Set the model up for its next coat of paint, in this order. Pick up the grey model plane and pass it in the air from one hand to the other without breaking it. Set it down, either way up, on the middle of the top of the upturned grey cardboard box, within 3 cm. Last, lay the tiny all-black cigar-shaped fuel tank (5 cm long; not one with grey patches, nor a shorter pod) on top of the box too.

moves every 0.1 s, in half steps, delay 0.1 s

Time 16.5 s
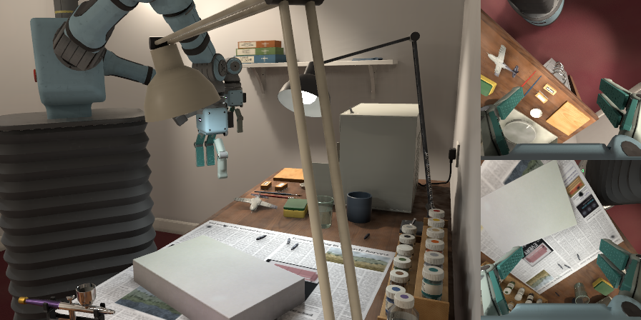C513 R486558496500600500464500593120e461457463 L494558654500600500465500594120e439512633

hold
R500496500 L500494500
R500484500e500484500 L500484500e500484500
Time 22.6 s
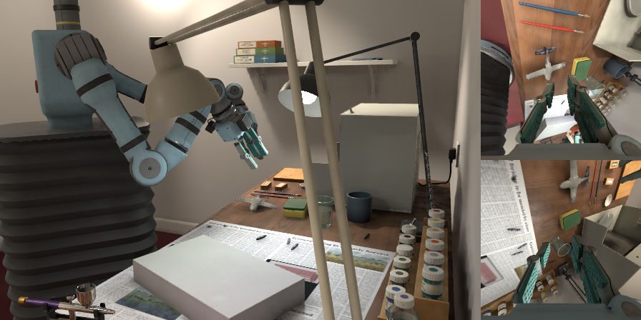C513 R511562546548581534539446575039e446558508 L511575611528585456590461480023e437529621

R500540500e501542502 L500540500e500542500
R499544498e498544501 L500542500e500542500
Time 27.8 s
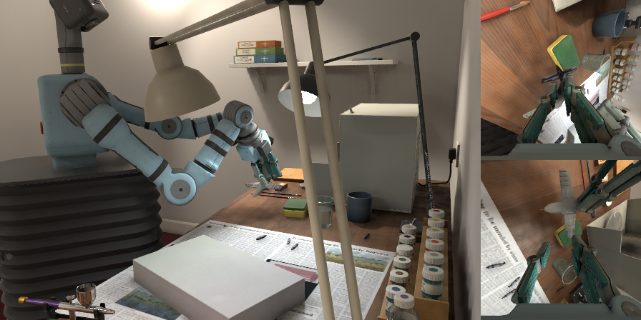C513 R521578561535583543560445558039e462573520 L522586590535577448548437439013e442547613

R507492512507504505500 L510484481503516487500
hold
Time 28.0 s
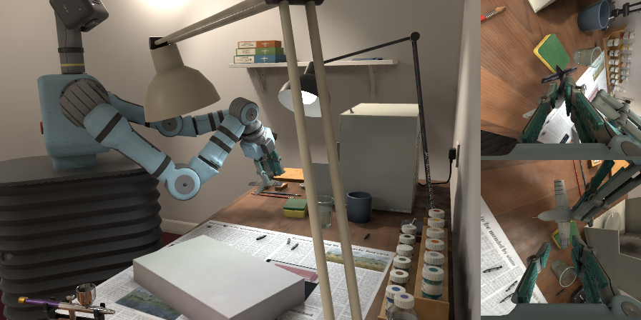C513 R523577562533583544563446556039e464570522 L524583587536576446538435435013e443545612

R501496502
R500498500
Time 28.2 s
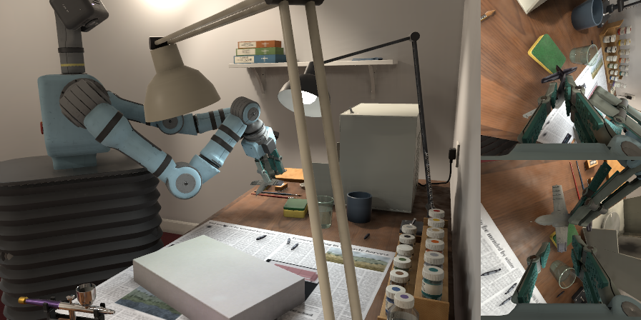C513 R523576564532583546564446554039e464570522 L525582586537575445533434432013e444544612

hold
R500502500
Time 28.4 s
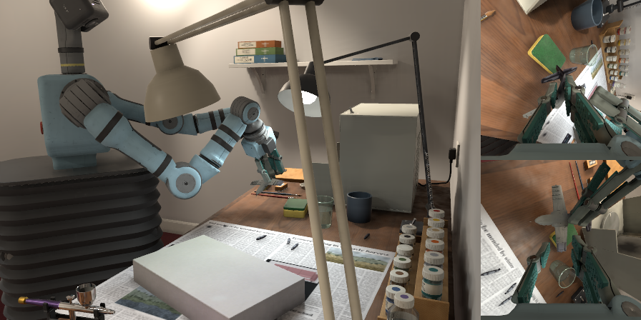C513 R523576564532583546564445554039e464570522 L525582586537575445533434433013e444544612

R505508503500502500500
R509516508502502499500
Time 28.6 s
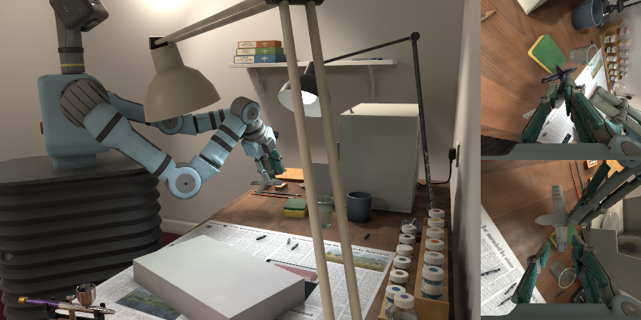C513 R523576564532583546564445554039e464570522 L525582586537575445533434433013e444544612

R511526514503502500500 L500498500
R514532517503502500500
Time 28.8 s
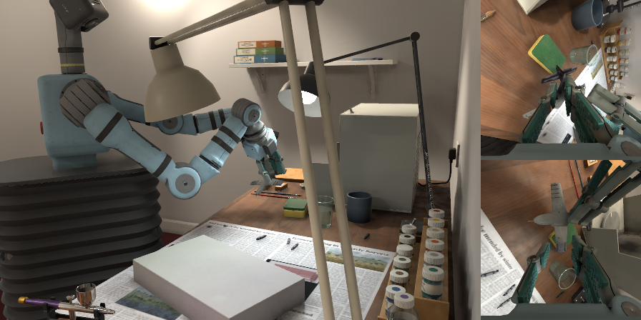C513 R524578564533583546564445553039e464570522 L525582586537575445533434433013e444544612

R513528515
R509518511
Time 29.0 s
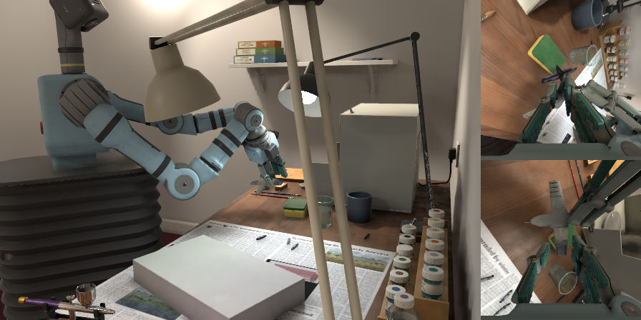C513 R526581566532582547565445552039e463571523 L525582586537575445533434433013e444544612

R504508505
hold
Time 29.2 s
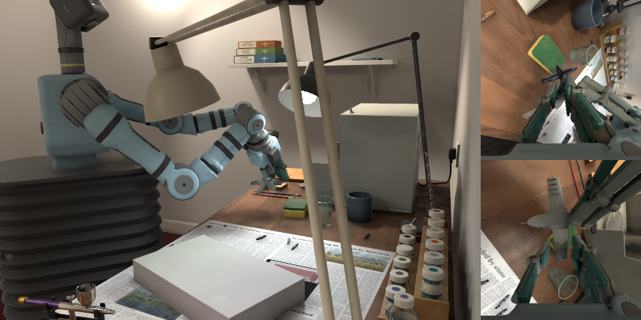C513 R527583567533582547565445552039e463571524 L525582586537575445533434433013e444544612

hold
R499500498500502500484
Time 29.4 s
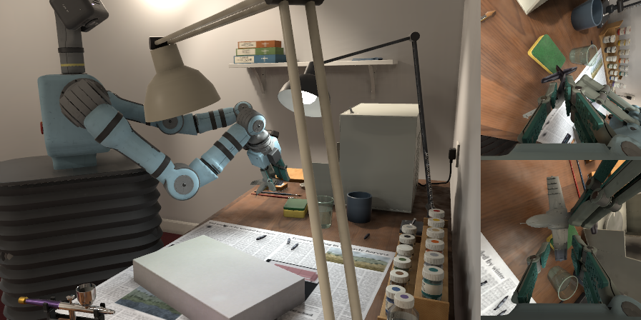C513 R527583568533582547565445552039e462571524 L525582586537575445533434433013e444544612

hold
R498500501500500500500
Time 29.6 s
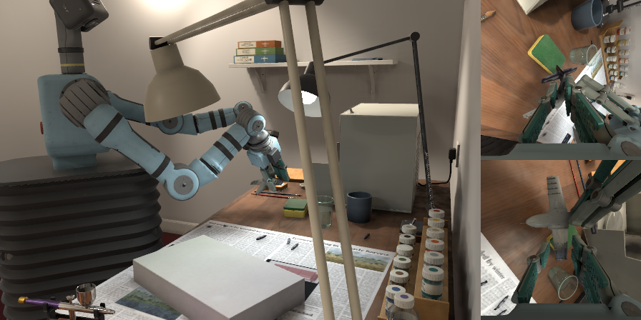C513 R527583567533582546565444552038e462571524 L525582586537575445533434433013e444544612

hold
hold
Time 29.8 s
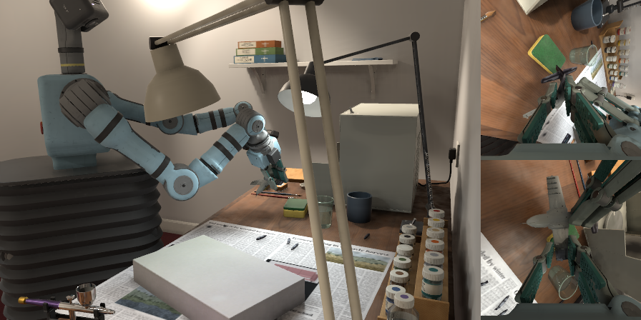C513 R527584567533582546565445552025e462571524 L525582586537575445533434433013e444544612

hold
L499500498500500500512
hold
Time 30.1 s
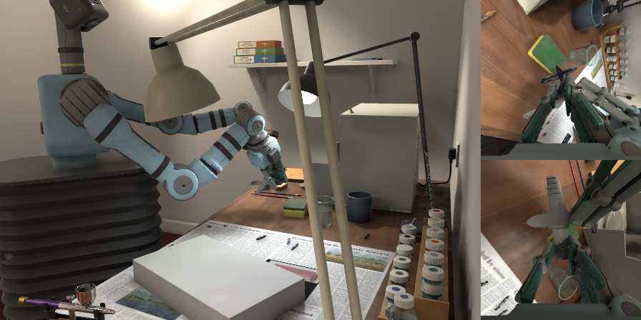C513 R527584567533582546565444551025e462571524 L525582586537575445533434433013e444544612

hold
L500500500
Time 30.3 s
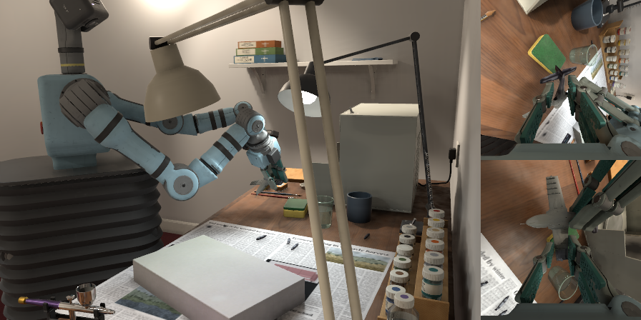C513 R527584568533582546565444552024e462571524 L525582586537575445533434433025e444544612

L498496504
L495488509
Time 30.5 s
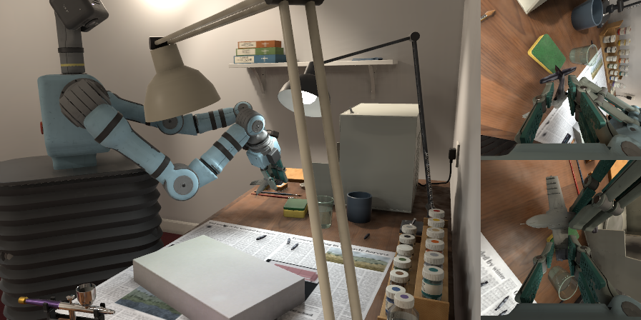C513 R527584568533582546565445552024e462571524 L525582586537575445533434433025e444544612

L491478518
L490466529500500497500
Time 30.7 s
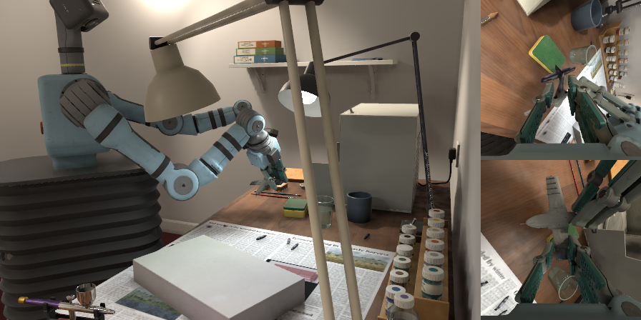C513 R527584567533582546565445552024e462571524 L524580587537575445533434433025e444544612

R498500491500498500500 L494452544502496496500
R494500477498494501500 L503444554504492492500
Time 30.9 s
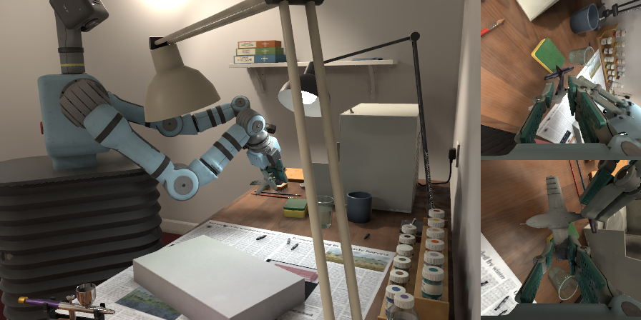C513 R527584567533582547565444552024e462571524 L523576591538574445532434432025e443546613

R487500453496488501500 L515438565505490491500
R481502427493484504500 L526434572505486488500
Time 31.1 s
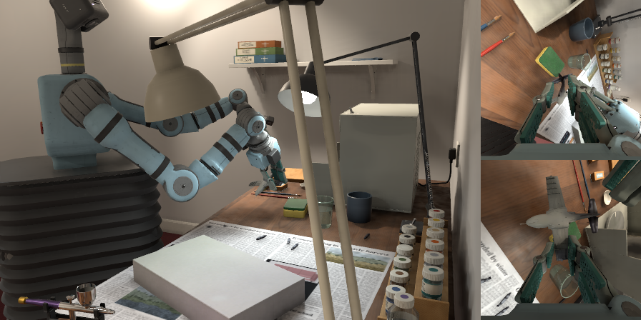C513 R526584564531583547564445554024e462572522 L524570597543574448533434433025e443546616

R475504401491478505500 L531432578507484486500
R473504385489474506500 L534432579509484485500
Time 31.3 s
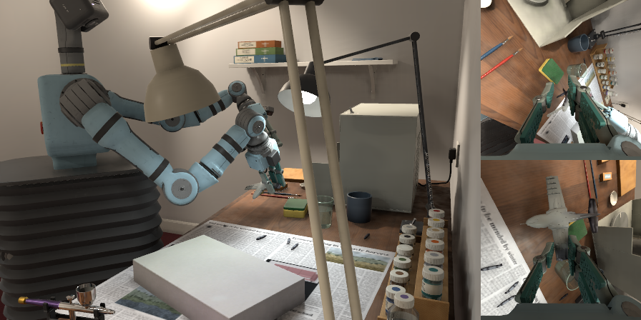C513 R524584556528584546561447559024e463572515 L527563605548573452533434433025e444542620

R471504376488470507500 L533434574509484485500
R468506376489470509500 L529440567507484486500
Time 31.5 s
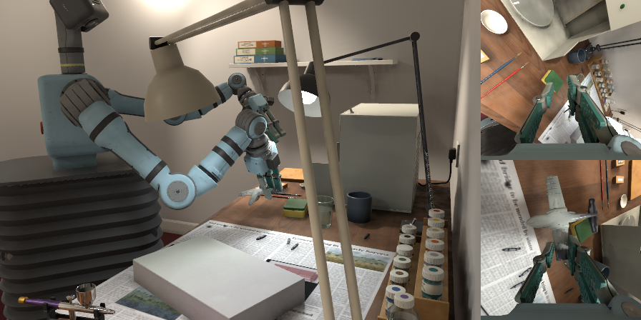C513 R521584543522586545555451567024e464571503 L531556613555572457533434433025e444537624

R468504376489470509500 L523452556505486488500
R469504378488472507500 L516466538505490491500
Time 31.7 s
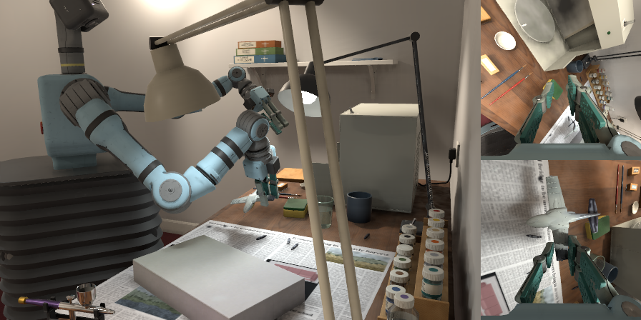C513 R518585530515588544549455574024e463568489 L533550620560570461534434433025e445532627

R468504373486470509500 L510480525
R467504375486470509500 L505492509
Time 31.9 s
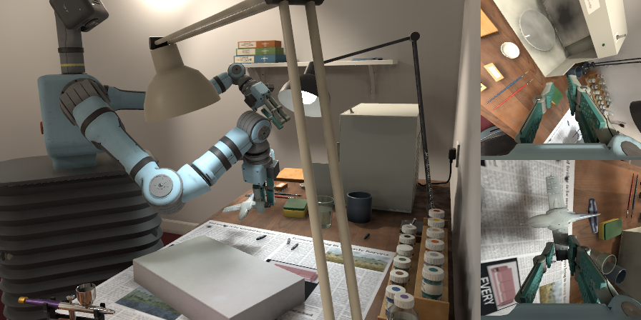C513 R514585517509591541541459581024e461564478 L535547624563569464534434433025e445529629

R468504376488472507500
R468504373488472507500 L500500500
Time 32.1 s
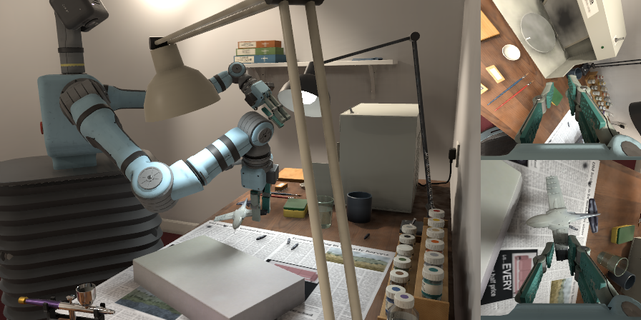C513 R511586504502592538533464587024e458559468 L535546624563569464534434433025e445528629

R468502376488472507500
R468502376485470507500
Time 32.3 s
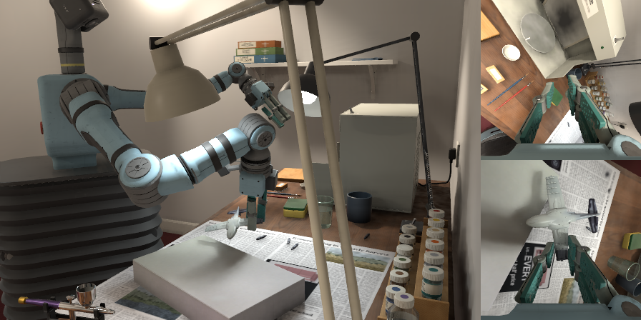C513 R508586491496594535525467591024e455553460 L535546624563569464534434433025e445528629

R469502383485472507500
R471502392487476506500
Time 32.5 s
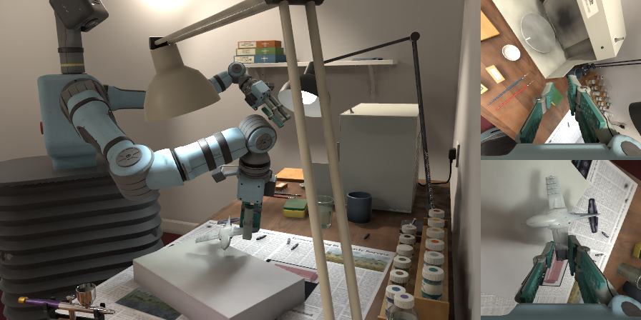C513 R504587478490595530516472595024e452548455 L535546624563569464534434433025e445528629

R477502413491480505500
R482502437493484504500
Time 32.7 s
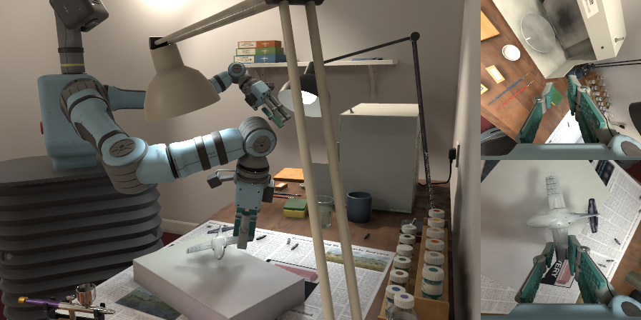C513 R502587467487596526508475596024e451543452 L535546624563569464534434433025e445528629

R489500465493492504500
R494500484
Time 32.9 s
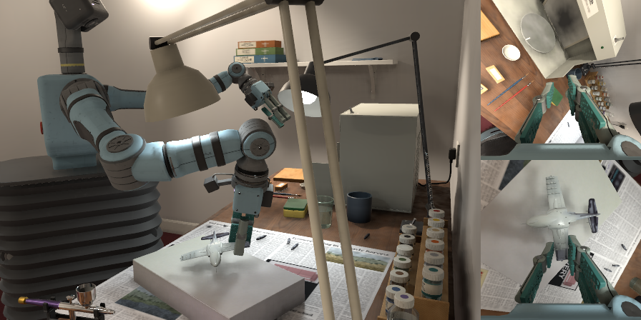C513 R500587462484596524504477597024e450541451 L535546624563569464534434433025e445528629

R499500496497498500500
R500500500
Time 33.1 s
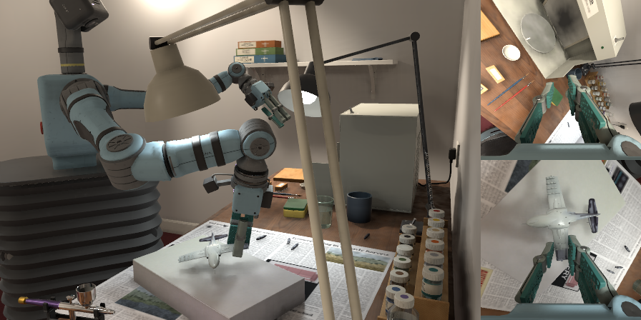C513 R500587461483596522504478597024e450541450 L535546624563569465534434433025e445528629

hold
hold
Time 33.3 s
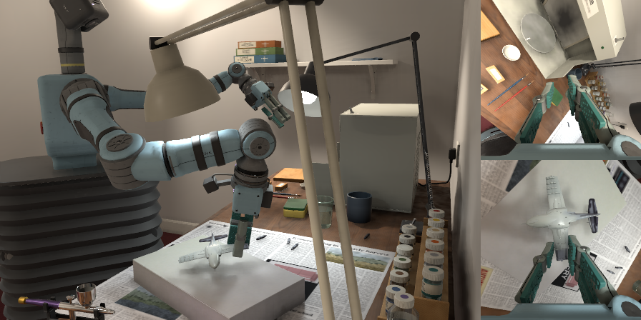C513 R500587461484596522503478598024e450541450 L535546624563569465534434433025e445528629

R500504500
R500510500
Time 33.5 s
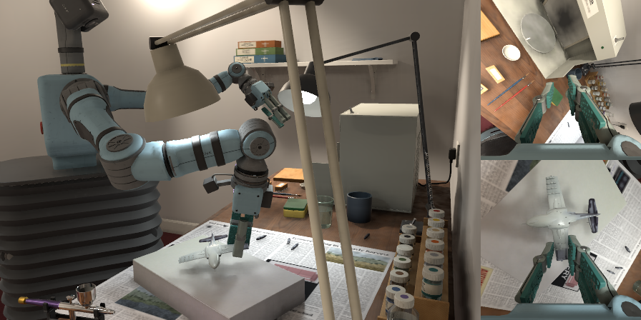C513 R500587461484596522503478598024e450541450 L535546624563569465534434433025e445528629

R500516500
R500518500
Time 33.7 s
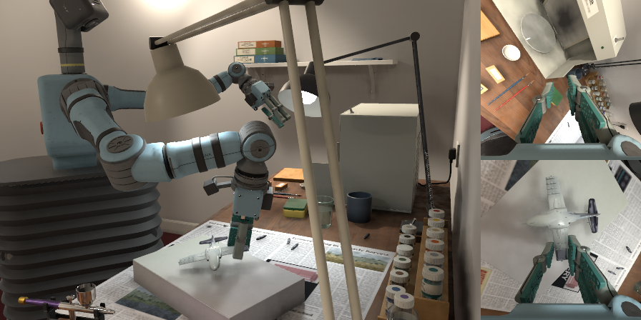C513 R500589461484596522503478598024e450542451 L535546624563569465534434433025e445528629

R498518501
R498518501
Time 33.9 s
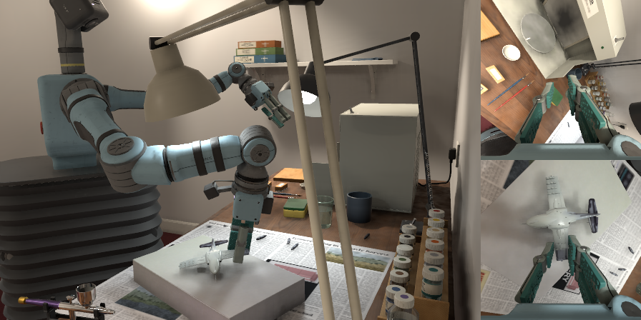C513 R500591461484596522503478598024e450543451 L535546624563569465534434433025e445528629

R500512500
R500506500500500500514
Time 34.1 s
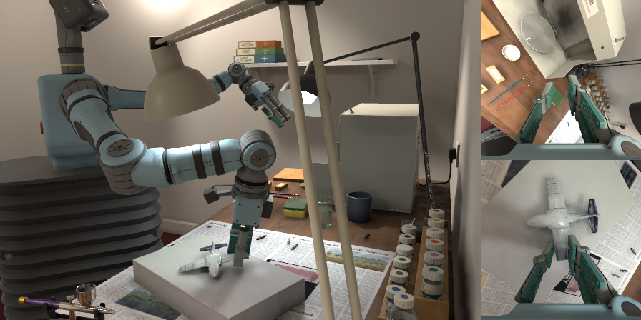C513 R500593461484596522503478598024e450544451 L535546624563569465534434433025e445528629

R500502500
hold
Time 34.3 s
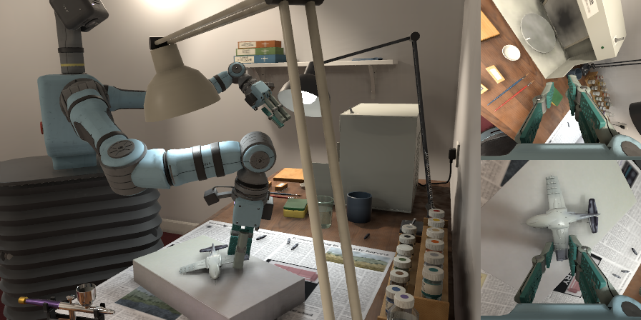C513 R500593461483596522503478598032e450544451 L535546624563569465534434433025e445528629

hold
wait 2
R502490499
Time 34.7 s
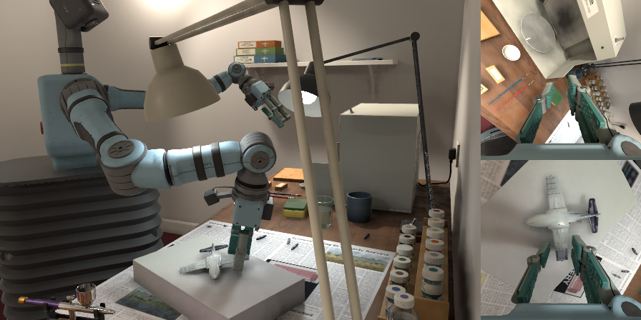C513 R500593461483596522503478598039e450544451 L535546624563569465534434433025e445528629

R503478497499500498500
R516470500501496494500
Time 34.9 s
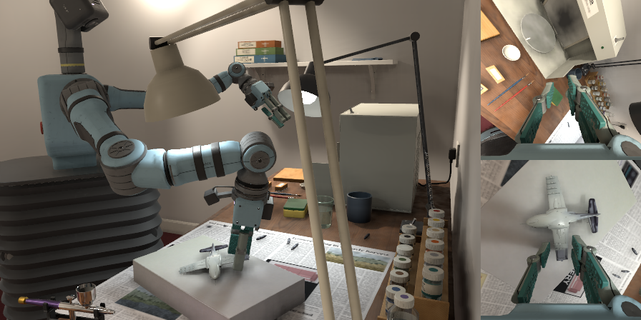C513 R500593461483596522503478598039e450544452 L535546624563569465534434433025e445528629

R529470504505490488461
R555480517510480474500
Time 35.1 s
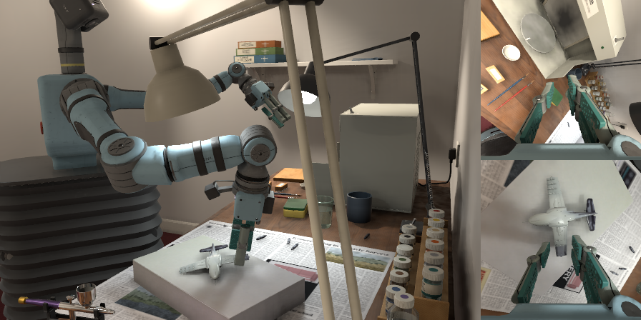C513 R501589460485596522502478598039e451543452 L535546624563569465534434433025e445528629

R580494528512472461500
R600506539512464451500
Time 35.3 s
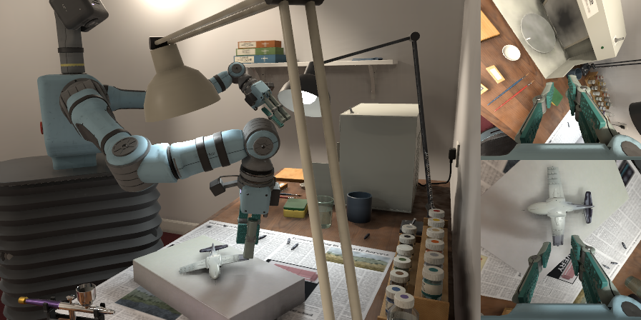C513 R507587462491597524493475597029e453543453 L535546624563569465534434433025e445528629

R615512548508458444500
R621508553504456439500
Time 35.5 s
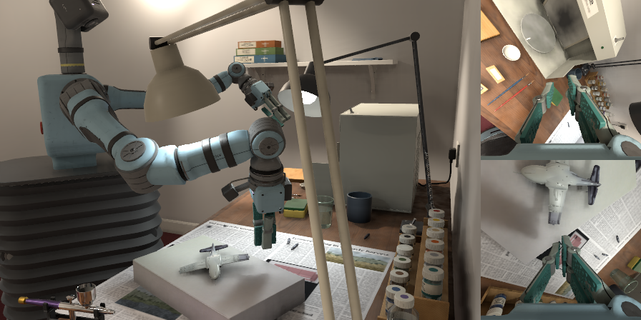C513 R517587465503596529477473593000e456545457 L535546624563569465534434433025e445528629

R621502556499454436500
R618492558492456437500
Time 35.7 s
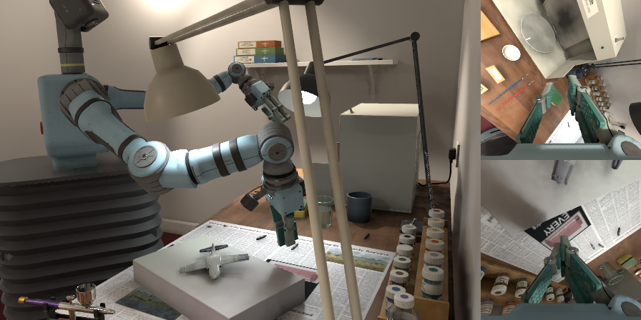C513 R529588471517593533456477587000e461548463 L535546624563569465534434433025e445528629

R618484561486456436500
R613476565482458437500
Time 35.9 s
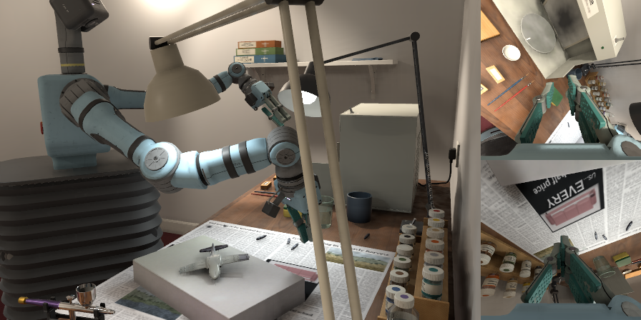C513 R541588477531588536439490578000e465549468 L535546624563569465534434433025e445528629

R607470567476460437500
R600462571470462439500
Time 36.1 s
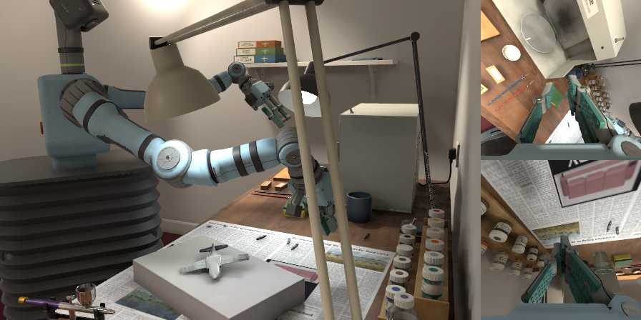C513 R553586484543582537426508567000e470548475 L535546624563569465534434433025e445528629

R594454573467464441500
R589446577464464441500
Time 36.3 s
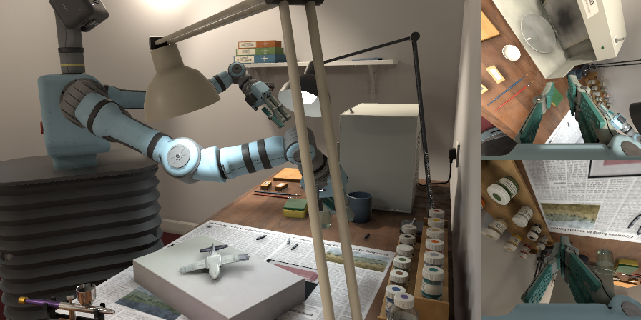C513 R563582491554575537421530554000e474548481 L535546624563569465534434433025e445528629

R581440579461466444500
R572434581458468446500
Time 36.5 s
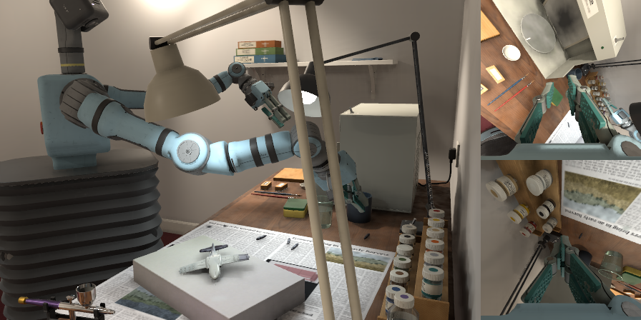C513 R573577500564568536423552537000e477545488 L535546624563569465534434433025e445528629

R566430583457470448500
R555430579459472451500
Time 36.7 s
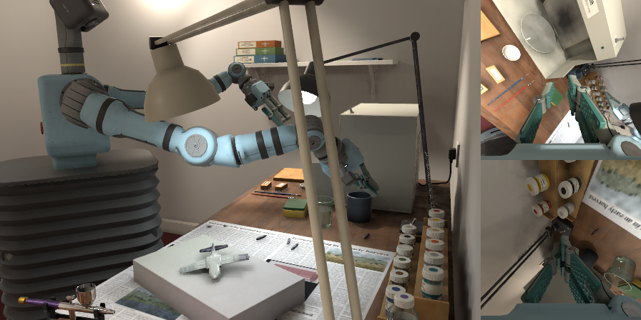C513 R581570508571561535431570519000e480542494 L535546624563569465534434433025e445528629

R542436569464478457500
R529450551472486469500
